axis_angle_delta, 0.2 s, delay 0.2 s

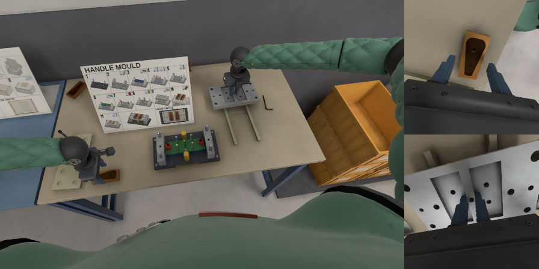R 767 -268 905, 0 0 -100, 3 -100 0, 15. L 445 337 902, 0 0 -100, -100 -2 0, 62. Base. Head -9 60. Camera 132 -10 1654, 49 -8 -87, -15 -99 0

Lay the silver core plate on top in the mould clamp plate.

right position: -1.5 0.5 10.4; rotation: 0.55 -0.83 -0.11 0.3; gripper: 0.0
left position: -0.1 0.0 0.1
base: 0.0 0.0 0.0
head: 0.1 0.0
